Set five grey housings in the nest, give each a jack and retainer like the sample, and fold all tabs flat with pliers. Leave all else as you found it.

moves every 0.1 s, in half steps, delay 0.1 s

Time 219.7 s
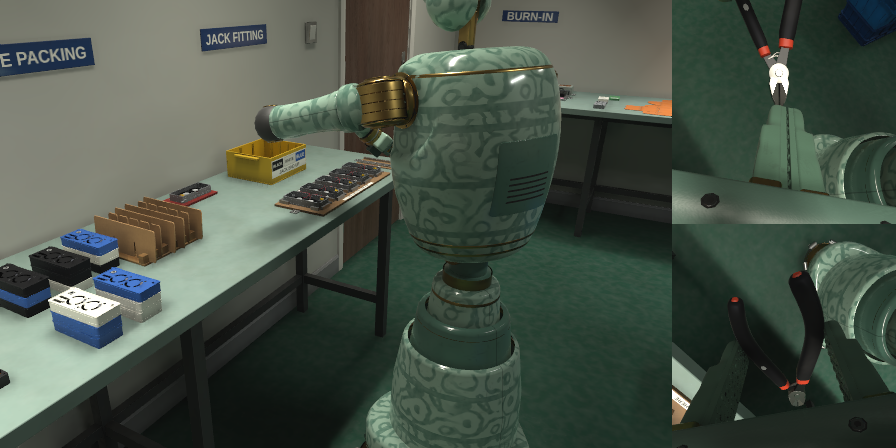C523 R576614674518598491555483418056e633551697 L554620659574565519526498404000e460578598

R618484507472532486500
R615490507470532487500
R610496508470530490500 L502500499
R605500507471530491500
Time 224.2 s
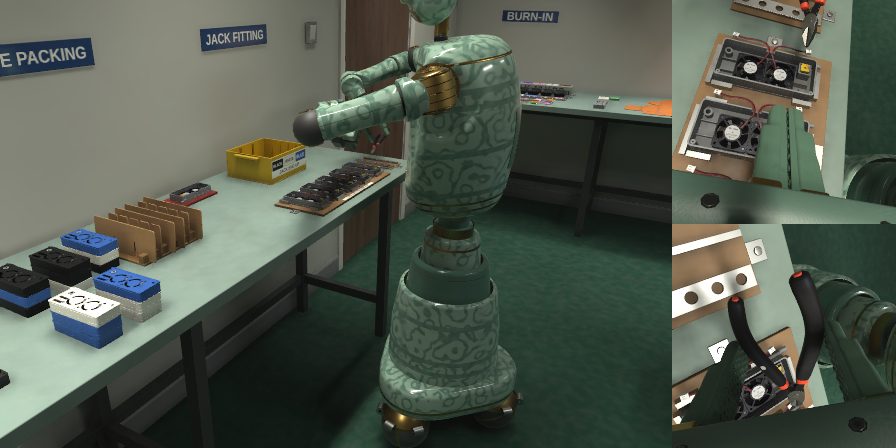C523 R540626745549584478571447454056e575560791 L516622706538565566587499451000e484580598

R503524498 L538534571
R502508499 L530536557
L525536544
R500498500 L517528530
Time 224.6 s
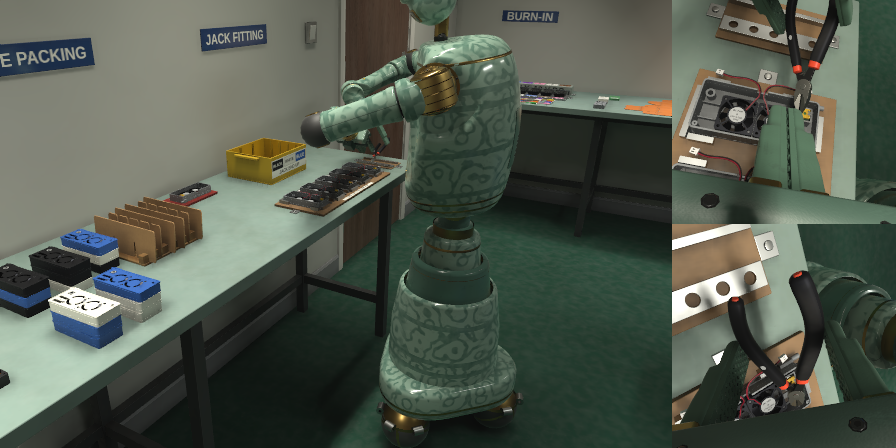C523 R540633745548585477571447454056e574562791 L525629722538564567587500451000e488586615

L511520519
L506510508
hold
L500498500
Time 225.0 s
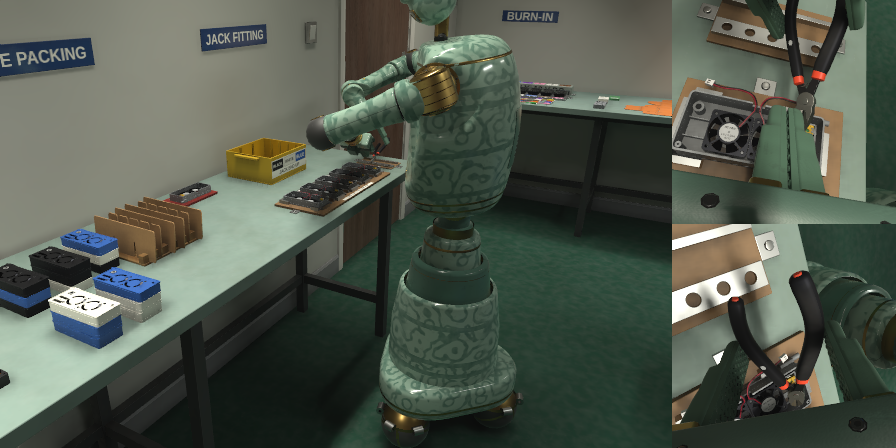C523 R540633745548585477571447454056e574562791 L527634727538564567587500451000e491589620

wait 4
L499498498
hold
hold
hold
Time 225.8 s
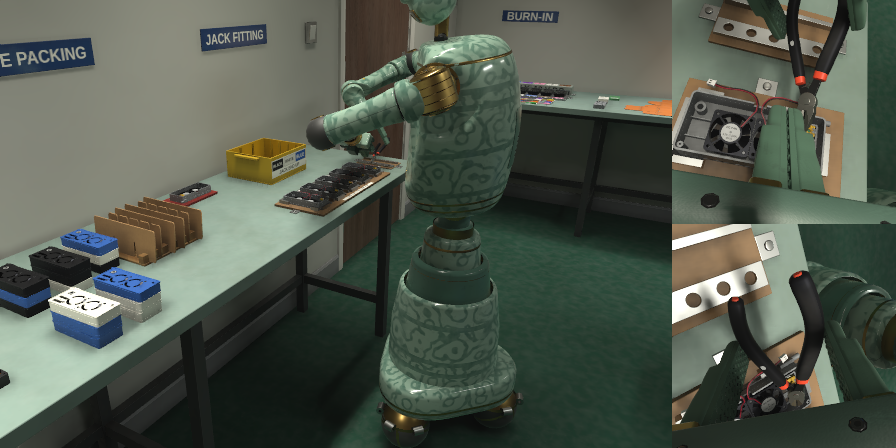C523 R540633745548585477571447454056e574562791 L527634727537564567587500451000e491589620

R503504500 L508508504
R502508503499498498500 L517520510497502500500
R504512505 L520528513
R504514505499498498500 L518528511
R506512501 L515522504
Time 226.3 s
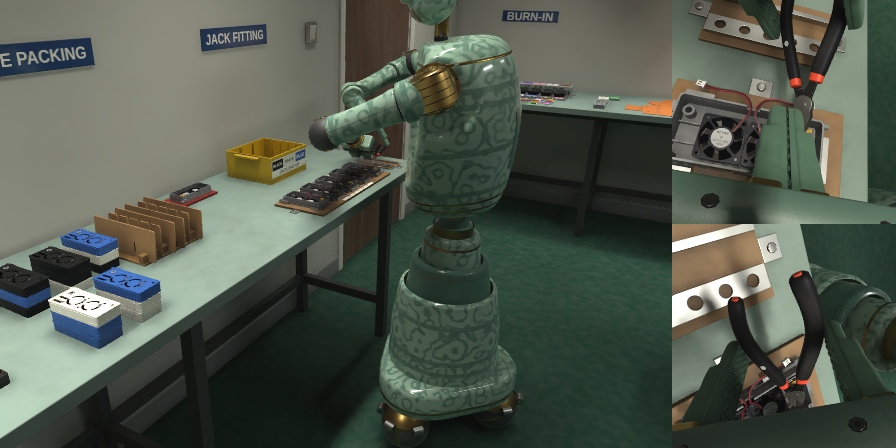C523 R541634745549584477571446454056e573563791 L530637729538565566587499450000e493591622

R505508496 L512516499
R505504496 L512512496
R504500499 L515510496
L515510496
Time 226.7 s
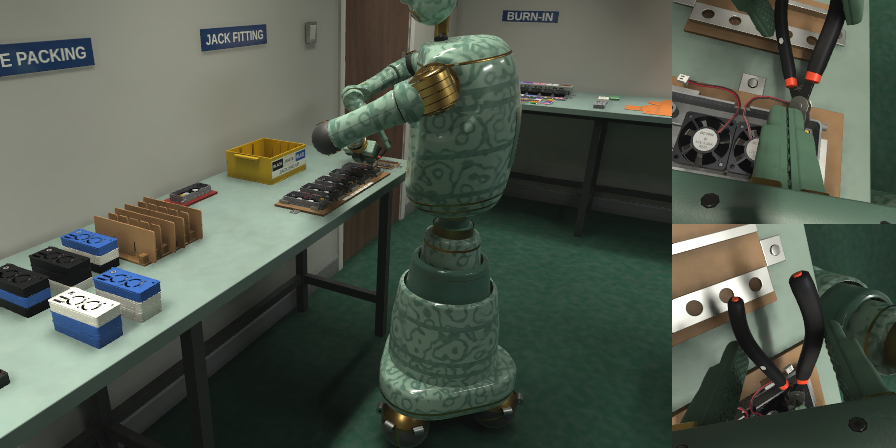C523 R542637745550584477571446455056e573563791 L532641729538565566587499450000e494593623

R503496500 L516512495
L519514496
R506498501 L521514495
R507500500 L520512497
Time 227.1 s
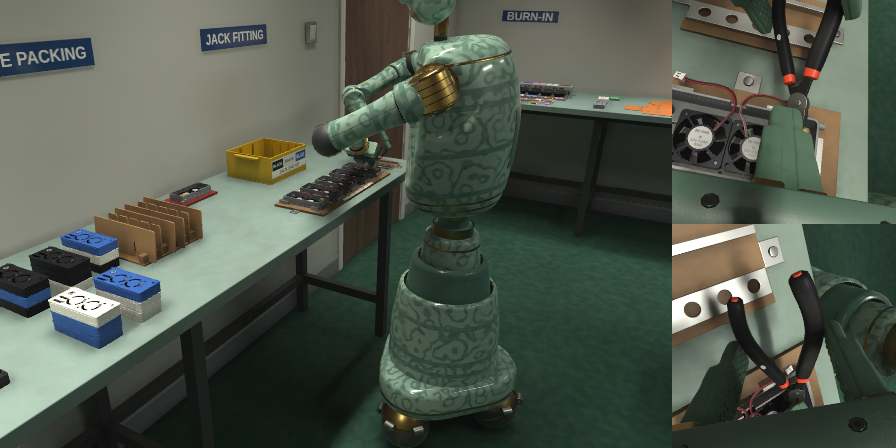C523 R542636745550584478571446455057e574563791 L533642728537564567587500451000e495594623

R507500500 L519510499
R504500499 L510504500
L500496503
R500494500 L492484503
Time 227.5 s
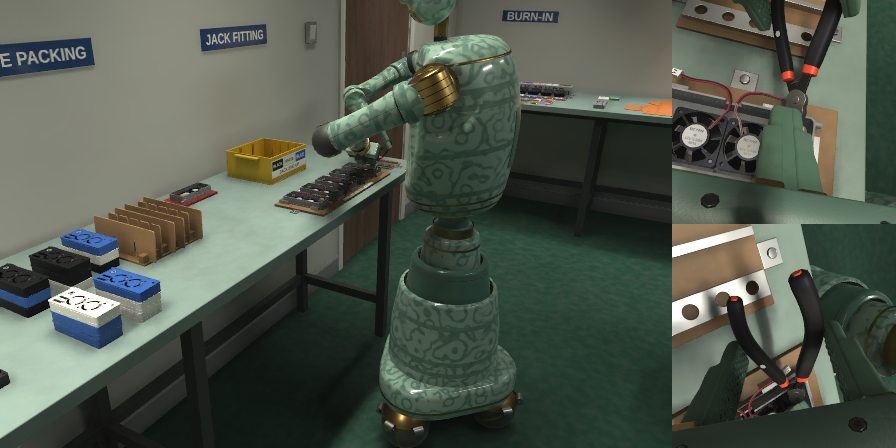C523 R543637745549584477571446455056e575563791 L534642728537565567587500451000e494594622

R496488498 L488474501
R490490487 L483480490500502500500
R484496475 L482490476
R475498459 L473494457
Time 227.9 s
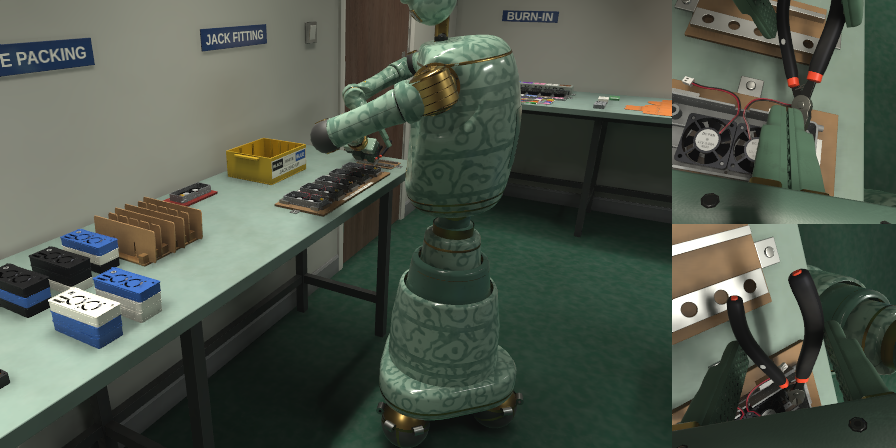C523 R542635745549584477571446455056e574563791 L532639728538565566587499450000e493592622

R466498443 L464494442
R461496434e431506477 L460494435
R465496436 L462496436
R471498451 L470496450
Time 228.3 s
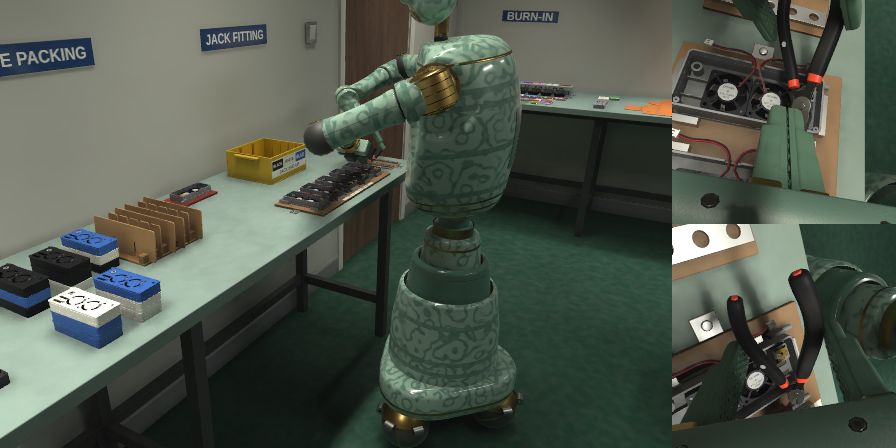C523 R535635733550584478571446455056e562565788 L524637717538565566587499450000e489590610

R482500469 L482498469
R492498486 L492498486
R499498496
hold
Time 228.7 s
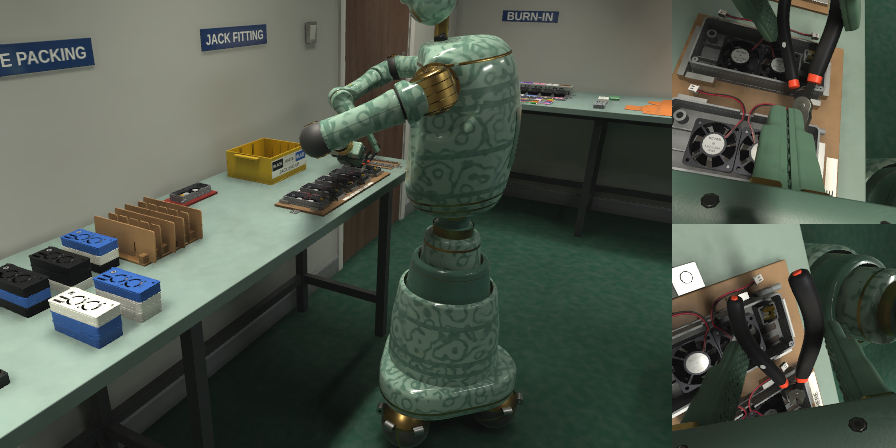C523 R530635726549584477571446455056e555566785 L520637709539565566586499450000e487589602

hold
R499502498501500502500 L501510502
R496506495504502502500 L501520502498500501500
R501506494504502502500 L506520501
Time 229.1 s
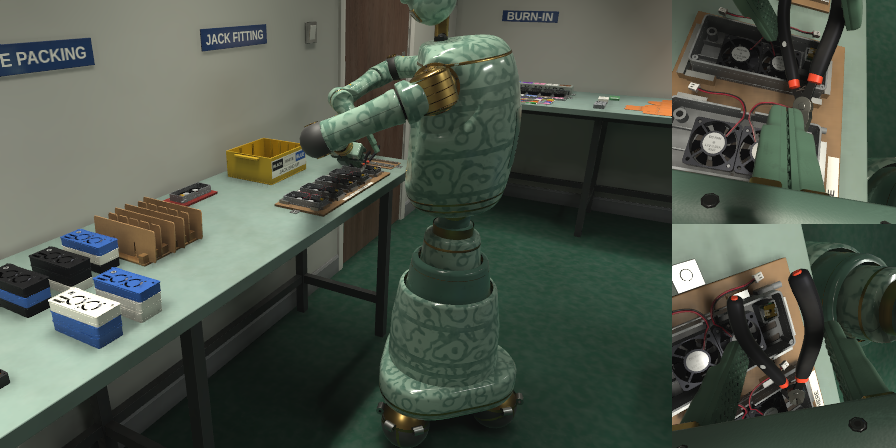C523 R530635725549584478571447455056e554566784 L520638709539565566586499450000e487589602

R505504496 L510514497
R504502499 L513510498
R504500499 L513510498
R503500500 L515510496
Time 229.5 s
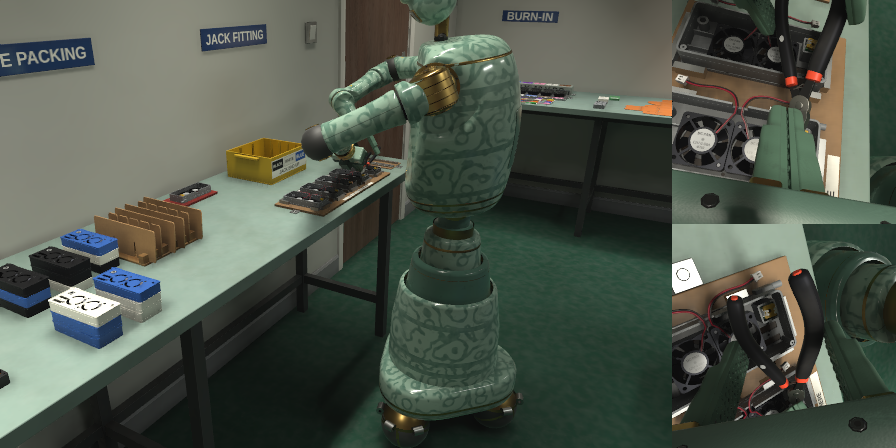C523 R531636725548585479571448453056e554567784 L521641709538565565587499450000e488591603

R503500500 L516514495
R506500501 L519516496
R507500500 L521516495
R507500500 L522518496
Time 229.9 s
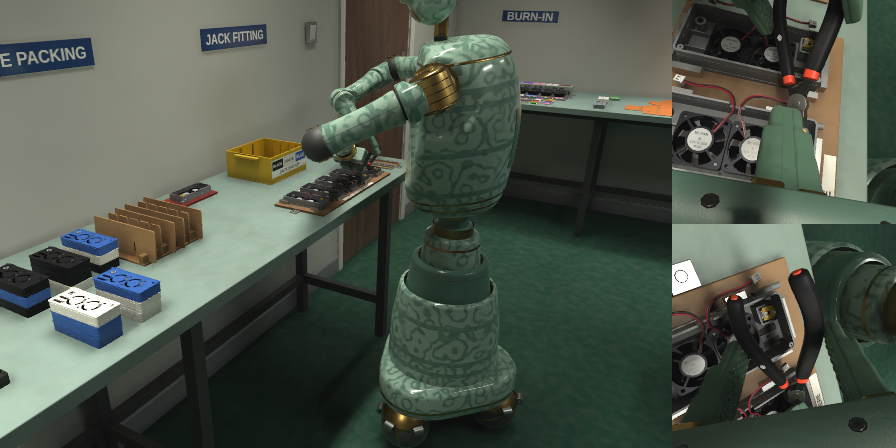C523 R531637724548585478572448454056e555567785 L522642708537565566587501451000e488592602

R501498502 L501498502500500500500
hold
R500498500500500500500 L501498502
hold
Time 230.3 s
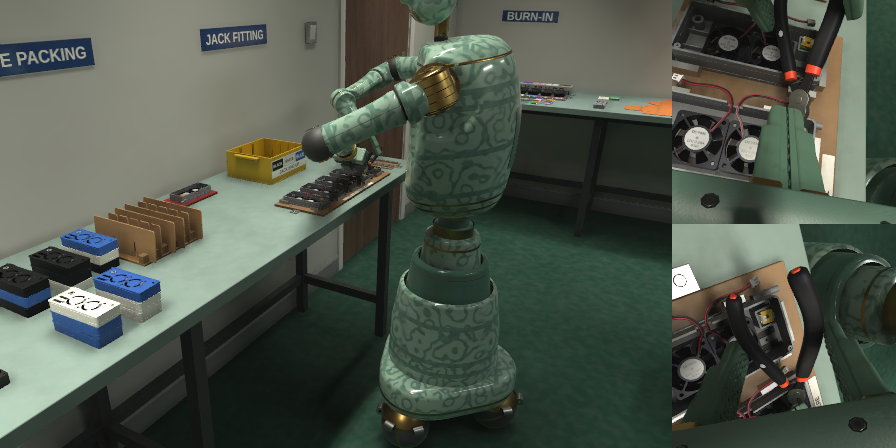C523 R532637725548585479571448453056e555567785 L523642708537565566587501450000e488592602

hold
R500498500 L500496500
R500496500 L500494500
R500494500 L500488500
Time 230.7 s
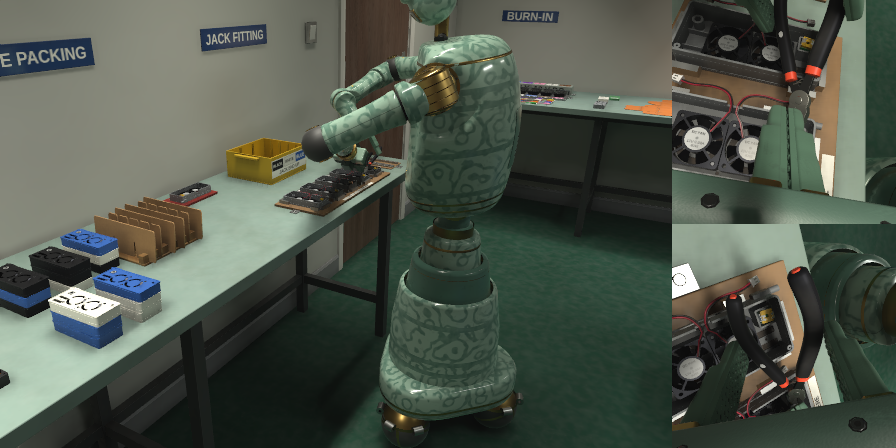C523 R532636725548585479572448454056e555567785 L522641708538565566587500450000e488592602

R500492497 L500486497
R497492492 L496484491
R490492483 L488486484
R477494462 L475490463
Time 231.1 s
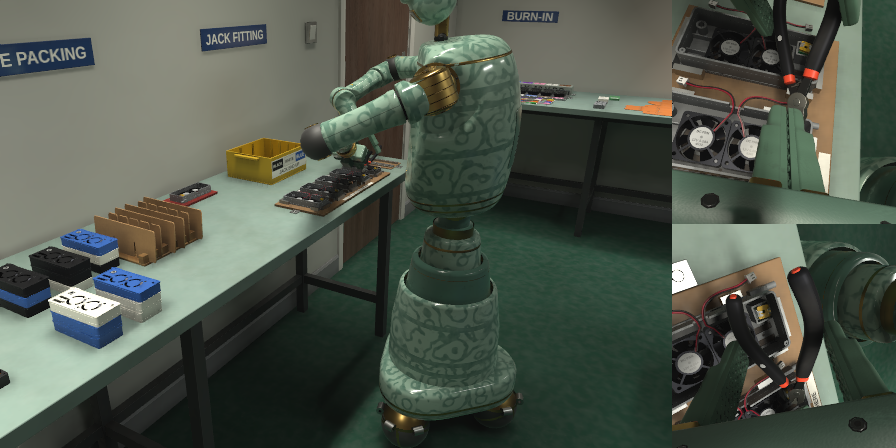C523 R531635724548585478572448453056e555566784 L522638707537565566587500450000e488590601

R466498443 L461494444
R458498434 L453496433
R458498434 L453498433499502498500
R466498448 L463498447
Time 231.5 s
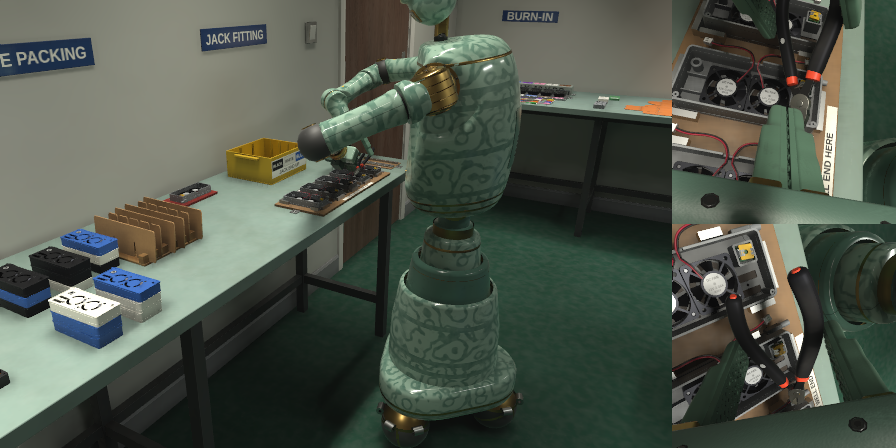C523 R523634711548585479571448454056e544569778 L513637695538565566587500450000e487588590

R479500465 L478498467
R491500484500502503500 L491498484498500501500
hold
hold
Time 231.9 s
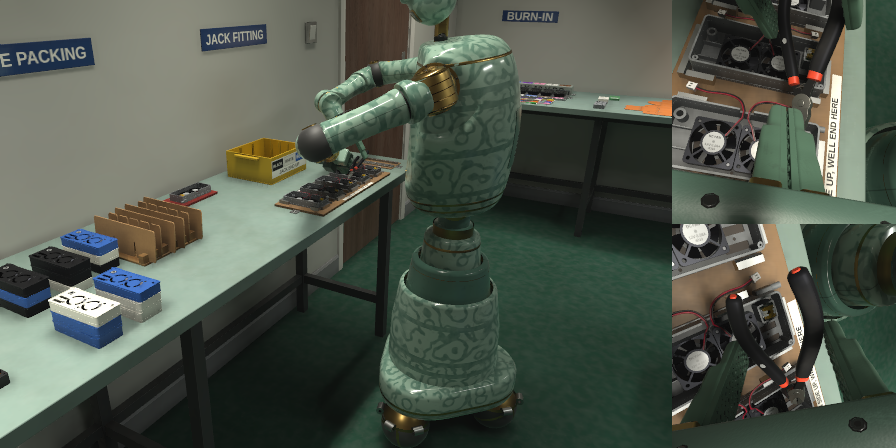C523 R519635705547585478572448453056e537570772 L508637689538565565587500450000e487586582

hold
R498504497499500498500 L498510501
R495510494498500497500 L500518503502500499500
R498510494 L504518502
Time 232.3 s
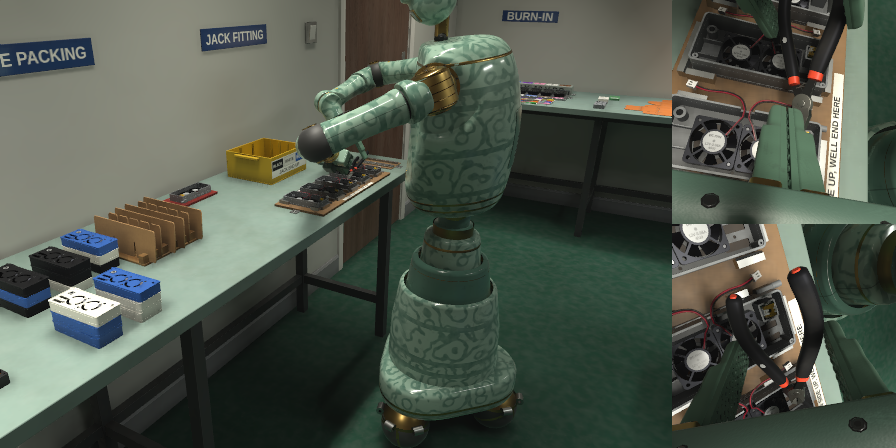C523 R519635705548585478571448453056e537571772 L508638689538565565586499450000e487586582

R503506498 L509514498
R506504498 L513512498
R506500501 L515510496
R504498499 L515510496
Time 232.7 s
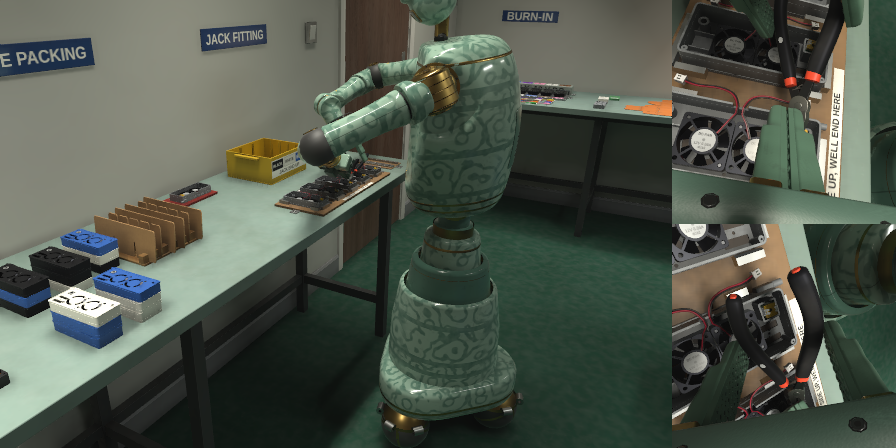C523 R519637704548585477571447454056e537572772 L510641689538565566587500450000e488589582

R503498500 L518514497
R506498501 L520516497
R507498500 L522518496
R507500500 L522516499
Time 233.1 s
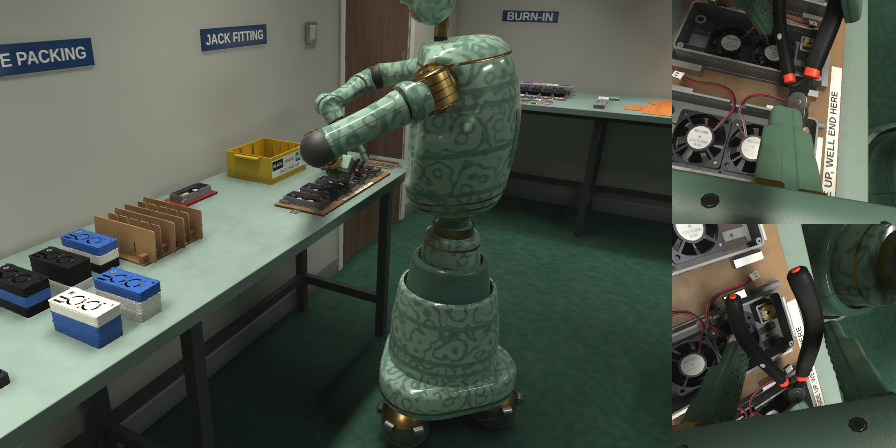C523 R520637704548584477571447454056e537572772 L511642689537564567587501451000e489589581

R507500500
R504500499499500498500 L510506503
R502498499 L501496504
R499492498 L494486505
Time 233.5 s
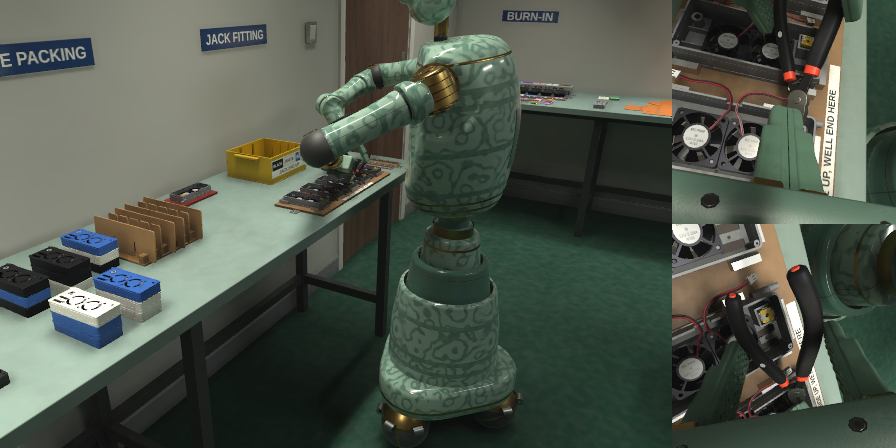C523 R520637704548584477571447453056e537572772 L511642688538565566587500450000e489589581

R493488498 L488476504
R489490488 L484480492
R485496476 L482490476
R476498458 L475496456
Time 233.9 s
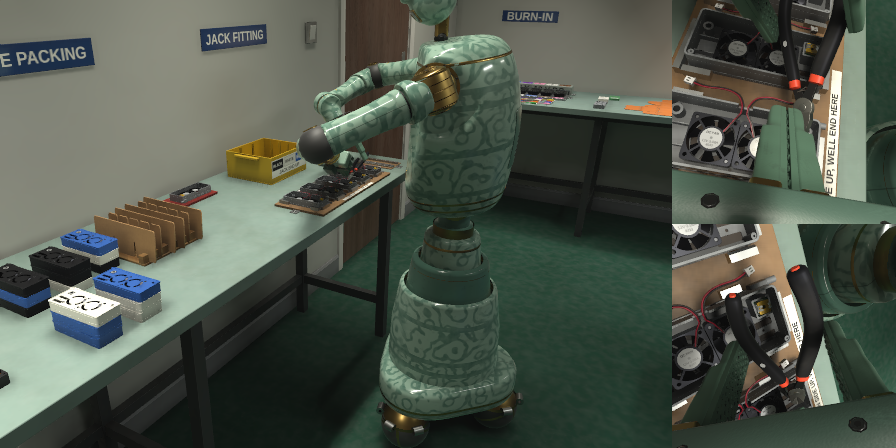C523 R519635702549584477571447454056e536572771 L508638688539565566587499450000e488587581

R466498443 L465496439
R462496436 L460496433
R464496437 L461494434
R473498453 L471496451
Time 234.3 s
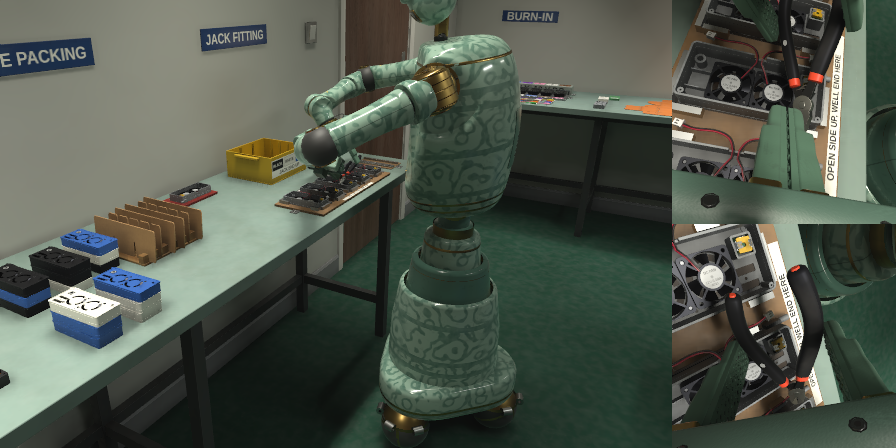C523 R511635690549584477570446454056e528573762 L501637675539564566587499450000e490585571

R480500470 L482498469
R489500486 L492498486
hold
L500500500
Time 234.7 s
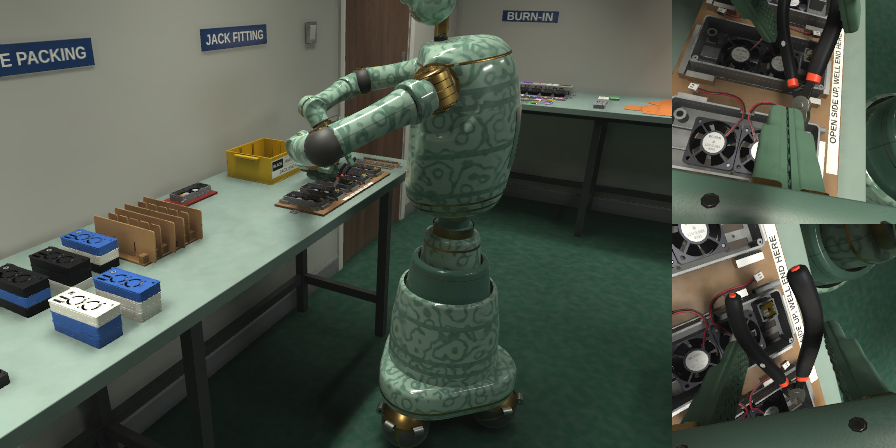C523 R507635685549584477570446454056e523574755 L497637669539564566587499450000e492584565

hold
hold
R500502500 L501508502498500501500
R499506498502500499500 L502516503
R500508497 L507518502
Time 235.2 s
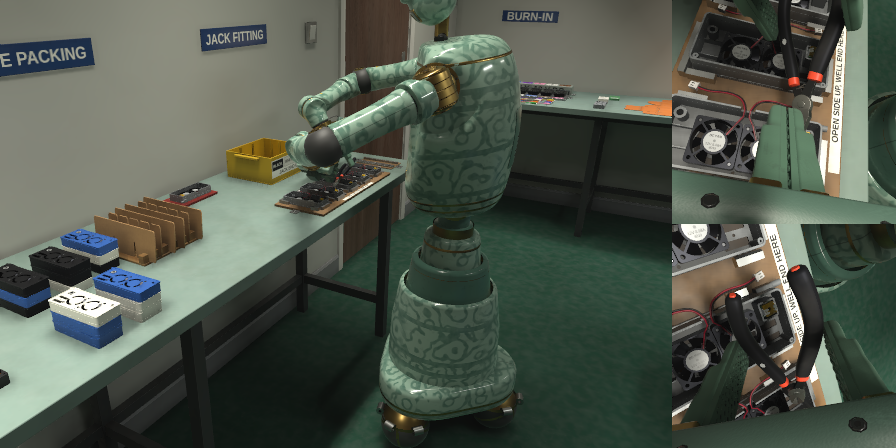C523 R507636685549584477570446454056e523574755 L497638670538565566587499450000e492584565

R505506496 L509514498
L510512497
R504500499 L513510498
R504498499 L516510498
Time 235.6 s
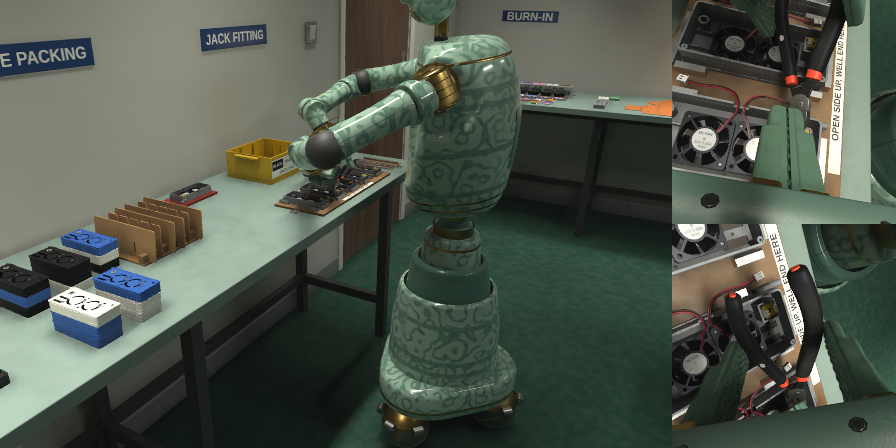C523 R508637684549584478570446453056e523575754 L498641670538565566587500450000e493586565

R504498499 L518512497
R506498501 L520516497
R507498500 L522516496
R507500500 L523516498
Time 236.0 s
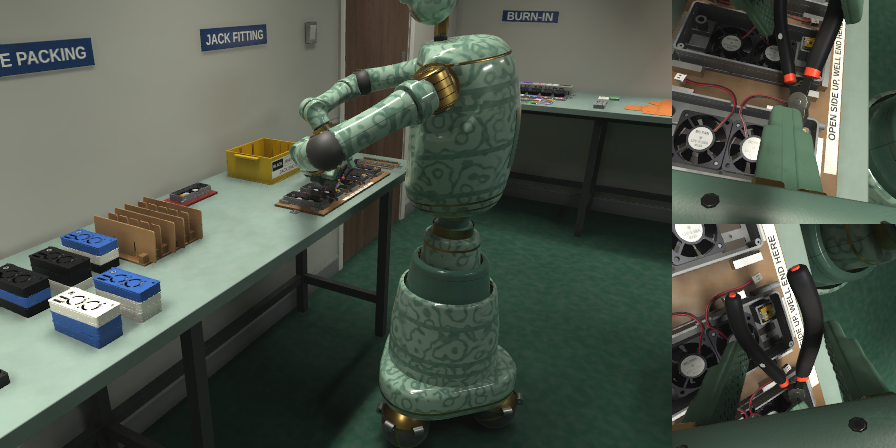C523 R509637684549584477570446454056e523575755 L499642669537565567587501451000e493586564

R501500502500500500500 L501500502500500500500
L501498502
hold
R500498500
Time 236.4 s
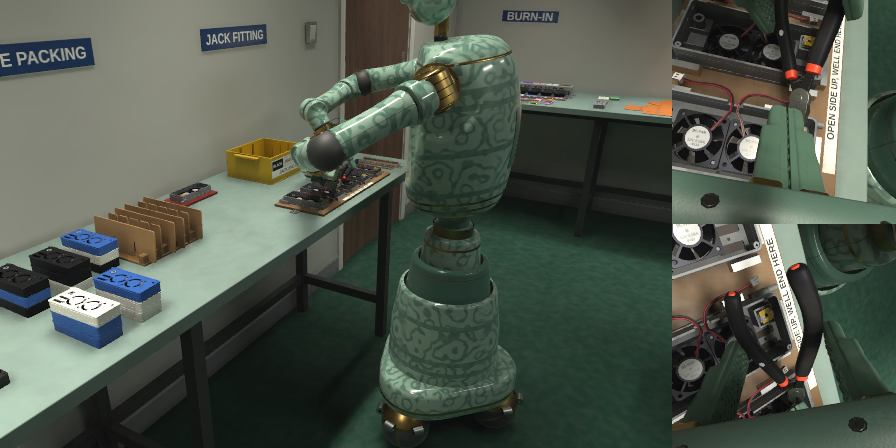C523 R509637684550584477570446454056e523575755 L500642669537565567587501451000e494586564

hold
hold
R500498500 L501496502
R500496500 L500494500
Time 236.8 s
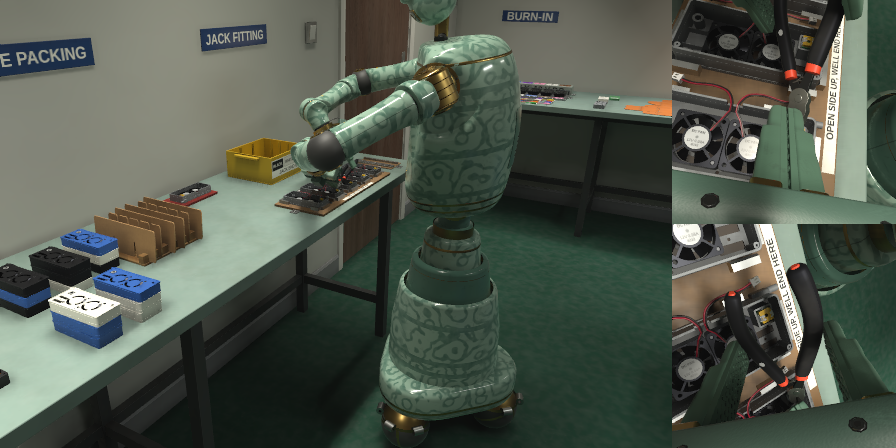C523 R509637684550584477570446454056e523575755 L500642669537565567587501451000e494586564

R500494500 L502490499
R500492500 L502486499
R498492494 L496484495
R494492485 L489484486
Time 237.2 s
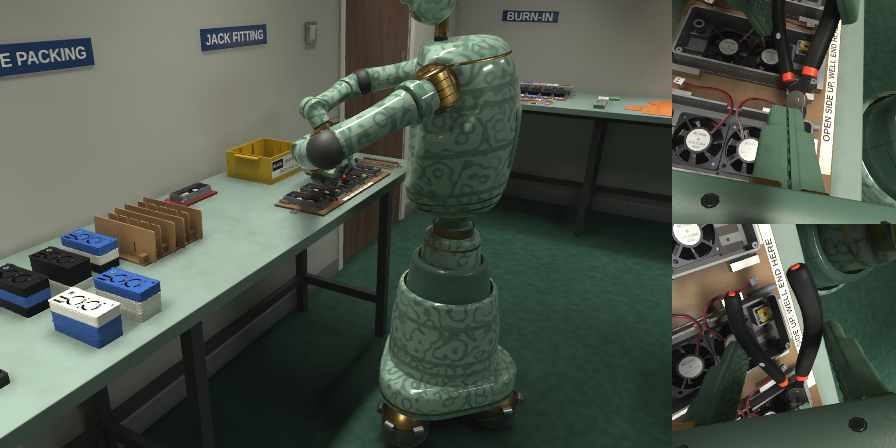C523 R509636684550584477570446454056e523575755 L500639669537565566587501450000e493585563

R479494465 L478488467
R466496448 L463492447499500498500
R460498435501502502500 L455496436
R459498431 L453496433499502498500
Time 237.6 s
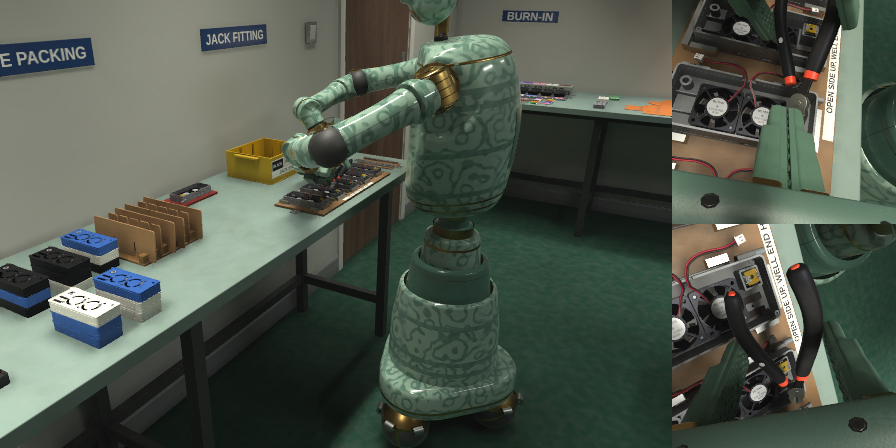C523 R503635676550584478570446454056e519574748 L494637660538565566587500451000e495583559

R466500443 L461498444
R477500462 L474498462
R489500481 L486498481
R497498492
